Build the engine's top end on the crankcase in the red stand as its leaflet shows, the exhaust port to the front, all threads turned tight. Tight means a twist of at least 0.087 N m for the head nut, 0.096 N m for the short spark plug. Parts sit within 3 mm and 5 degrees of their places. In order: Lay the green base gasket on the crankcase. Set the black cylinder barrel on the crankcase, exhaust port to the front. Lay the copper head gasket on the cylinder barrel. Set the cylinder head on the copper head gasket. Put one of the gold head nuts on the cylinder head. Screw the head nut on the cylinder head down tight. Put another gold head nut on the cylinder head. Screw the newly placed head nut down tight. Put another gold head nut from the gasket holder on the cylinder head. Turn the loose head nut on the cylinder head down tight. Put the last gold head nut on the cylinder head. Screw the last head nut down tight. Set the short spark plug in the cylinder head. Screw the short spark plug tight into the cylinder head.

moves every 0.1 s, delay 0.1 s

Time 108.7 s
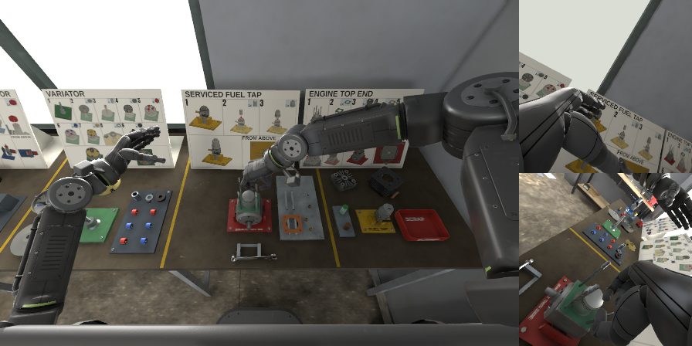C553 R498628331502600500400502503008t514523591i515550592m505537557r492535550l482534546e579547308 L436595343590522538535517408081t513510603i518411604m503411605r489410602l476412586e405615234 E500553

Rm500500503r500499503l500500501
R501498499m500500502r500499504l500500501
R501487499m500500502r500499504l500500501
R501475499r500499505l500500501
R500465499l500500501
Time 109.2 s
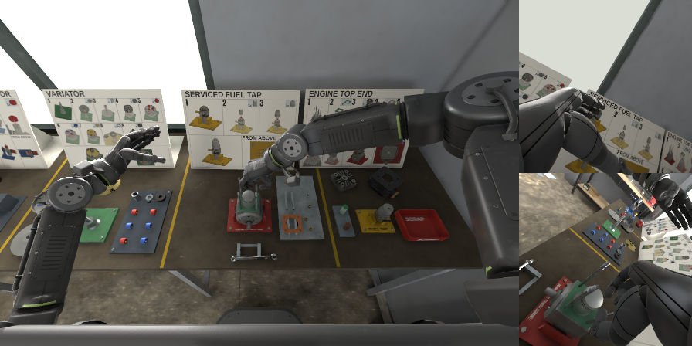C553 R498627331502600500400502503009t514524590i515554592m505536562r492534555l482534548e580545307 L436595343590522538535517408081t513510603i518411604m503411605r489410602l476412586e405615234 E500553

R500463498r500500501l500499502
R500471498r500501499
R501483498
hold
hold
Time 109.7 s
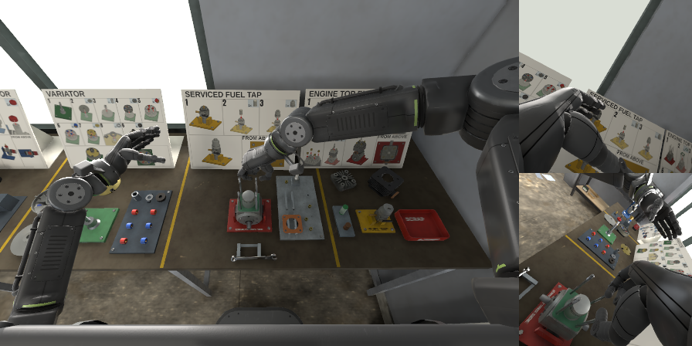C553 R498616331502600500400502503009t514524590i515554592m505536562r492534556l482533550e582540306 L436595343590522538535517408081t513510603i518411604m503411605r489410602l476412586e405615234 E500553

hold
hold
hold
Rt500496505i499507503m499501504r500500501
Rt500480513i498525507m498511521r499501513l501499506
Rt500460509i500542503m498540534r497519535l500505524
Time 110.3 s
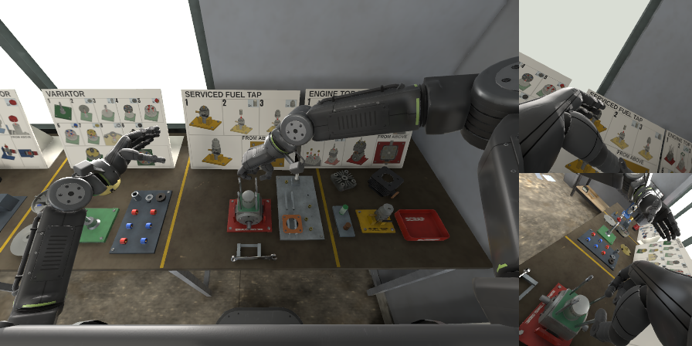C553 R498616331502600500400502503020t514518597i513564596m505538569r492533559l482532551e582540306 L436595343590522538535517408081t513510603i518411604m503411605r489410602l476412586e405615234 E500553

Rt498453495i503543496m498566524r497558537l495534537
Rt498465487i505530491m500563506r497573517l490567518
Ri504515493r500556497l493566495
Rt500494494r502521493
Rr501508495l501511490
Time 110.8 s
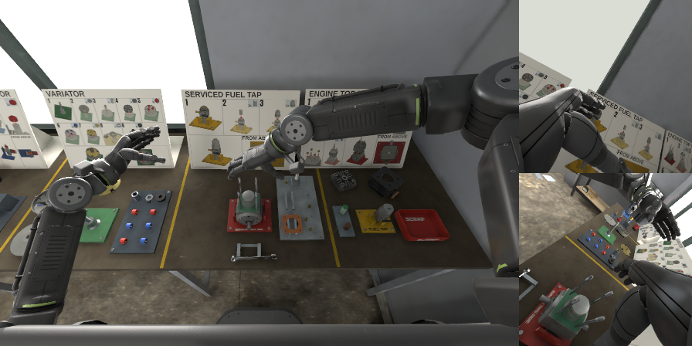C553 R498616331502600500400502503081t512470590i518610590m503610592r489607591l474602574e582540306 L436595343590522538535517408081t513510603i518411604m503411605r489410602l476412586e405615234 E500553

R503499500t500502502i500497502m500497502r500498502l502496504
R516498502501503500500t500508507i500491507m500491507r500492506e510496495
R531498506501506501500t500511509i500488509m500488509r500489508l501495505e522496489
R549498509501508501500t500510507i500490507m500490507r500496503l500496503
R562499512501509502500i500495504r500497503
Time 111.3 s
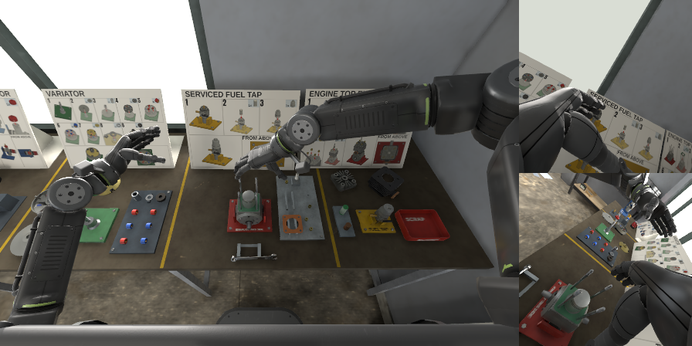C553 R503615332502600501400502506081t512478597i518600597m504601599r490599596l477596579e585539304 L436595343590522538535517408081t513510603i518411604m503411605r489410602l476412586e405615234 E500553

R569500513501509502500t500499500i500499501m500499500
R572502513501509502500t500499499i500496502m500498501e549513467
R569504513501511502500t500498499i500499501m500499501e543510467
R566505513501514502500t500502501i500499501m500501500r500499500
R566506513501515502500t500505502i500498501m500499500
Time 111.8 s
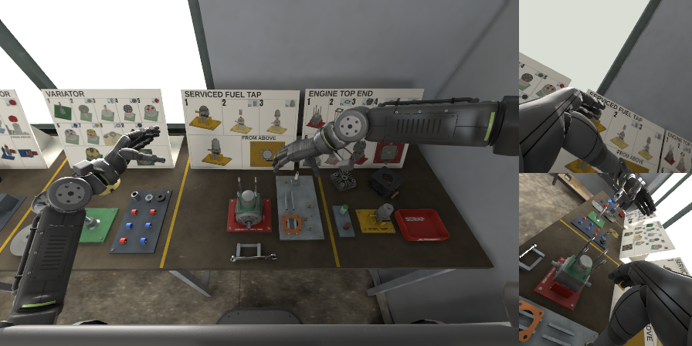C553 R530616339498600502402498520081t512480599i518596601m504597601r490597599l476594581e605543291 L436594343590522538535517408081t513510603i518411604m503411605r489410602l476412586e404615234 E500553

R568506513501515502500t500502501i500500499m499500500l500500501
R571506514501514502500i500501499m500500501
R573507514501513502500e524512469
R573507514501513502500
R573507514501513501500
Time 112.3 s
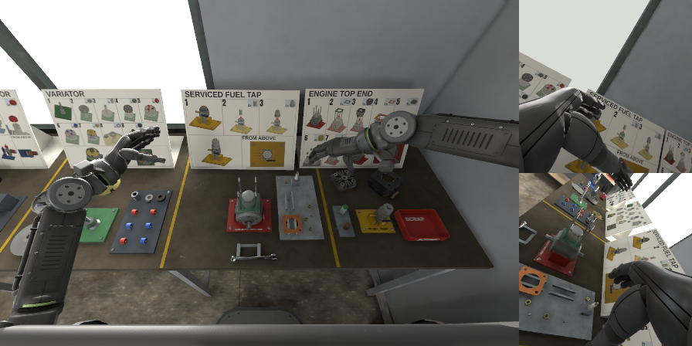C553 R556619345495600504408494538081t512482600i518596600m503597602r490597598l476594581e617548278 L436594343590522538535517408081t513510603i518411604m503411605r489410602l476412586e404615234 E500553

R572507514502513501500
R572507514502513501500
R573507514502513502500m500500499
R573507514502513502500e505509491
R573506514501513502500
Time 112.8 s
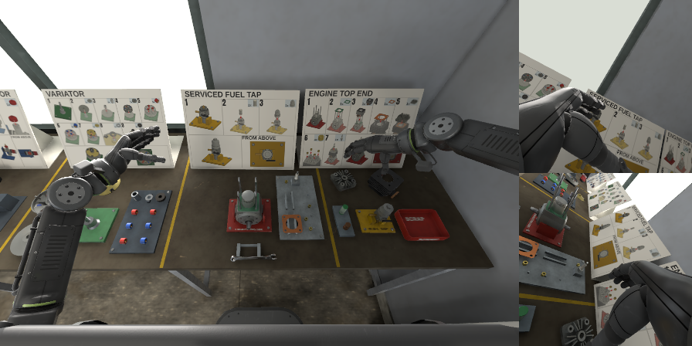C553 R581621350494600506415491552081t512482600i518596600m504597601r490597598l476594581e621552271 L436594343590522538535517408081t513510603i518411604m503411605r489410602l476412586e404615234 E500553

R572506514501513502500
R572506514502513501500
R571507515502513501500
R567510514502514502500
R559516512502515502500e489525512
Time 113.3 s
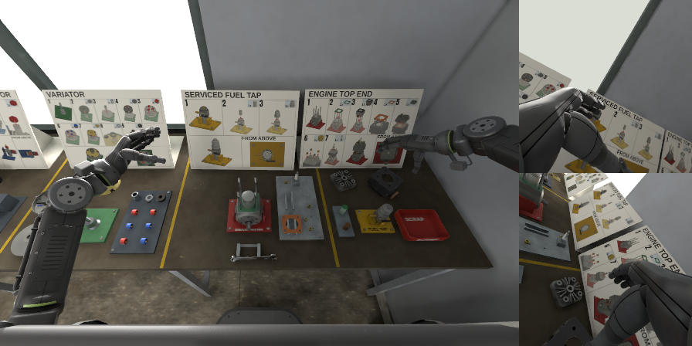C553 R609624356492599509425488565081t512482600i518596600m504597601r490597598l476594581e621557270 L436595343590522538535517408081t513510603i518411604m503411605r489410602l476412586e404615234 E500553

R546531509502515502500e486536514
R532545506502513501500e482544515
R518552502501511501500e480545514
R508550500501509501500e480540511
R502536498e486528507
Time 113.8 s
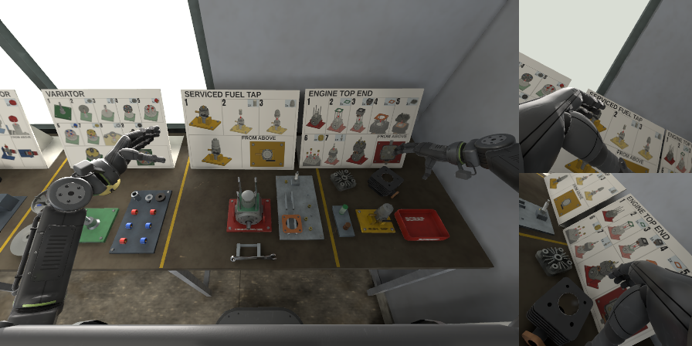C553 R624637360491599512438484577081t512482600i518596600m504597601r490597598l476594581e616569276 L436594343590522538535517408081t513510603i518411604m503411605r489410602l476412586e404615234 E500553

R499521498500504500500e491516504
Re496507502
hold
hold
hold
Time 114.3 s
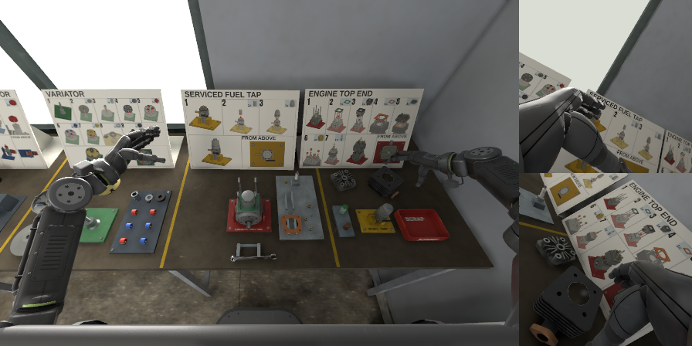C553 R624644360491599513441484579081t512482600i518596600m504597601r490597598l476594581e612576277 L436594343590522538535517408081t513510603i518411604m503411605r489410602l476412586e404615234 E500553

hold
hold
hold
R498498499
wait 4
R488504498
R478509498
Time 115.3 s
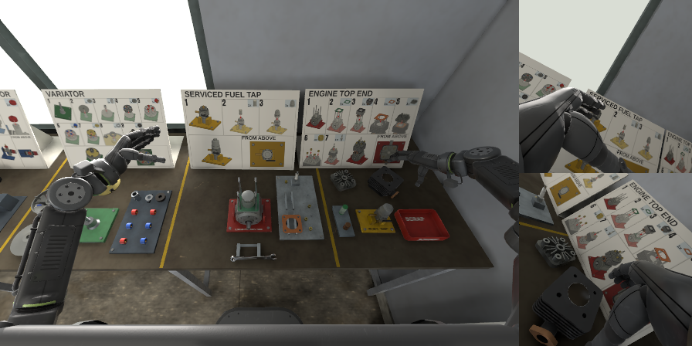C553 R624644360491599513441484579081t512482600i518596600m504597601r490597598l476594581e613576277 L436594343590522538535517408081t513510603i518411604m503411605r489410602l476412586e404615234 E500553

R472513498500501500500
R472515498
R479517498
R486519498
R493520499
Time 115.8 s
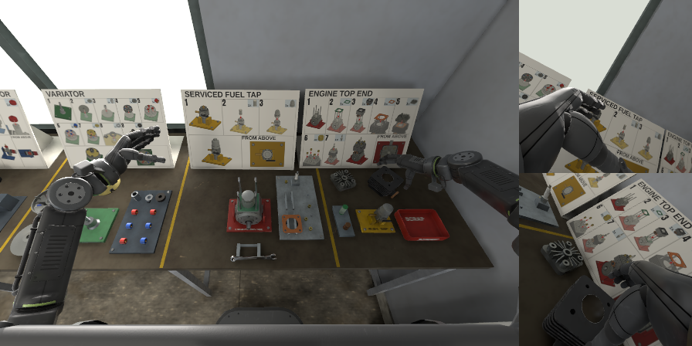C553 R616649359491599513442485580081t512482600i518596600m504597601r490597598l476594581e614577274 L436594343590522538535517408081t513510603i518411604m503411605r489410602l476412586e404615234 E500553

R496520499e487518506
R498515499
hold
hold
Rt500503502i500497502m500498502r500497502l500493505
